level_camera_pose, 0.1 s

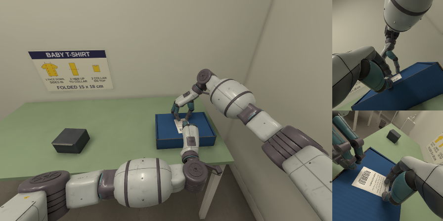R 95 507 659, 0 100 0, -100 0 -8, 25, tips 22 35 153, 30 80 154, 5 81 154. L 107 497 520, -2 59 81, 4 81 -59, 15, tips 22 -41 153, 30 -76 155, 6 -77 155. Base. Head -5 35. Camera 1382, 0 57 82, 100 0 0
R524627415500600500400500492025t500500500i500500500m500500500 L527624380498559581504581441015t500500500i500500500m500500500 B500500500 E500500

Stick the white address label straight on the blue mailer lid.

R524628415500600500400500492010t501512498i499492498m501496499 L527625379498559581504581441017t500502501
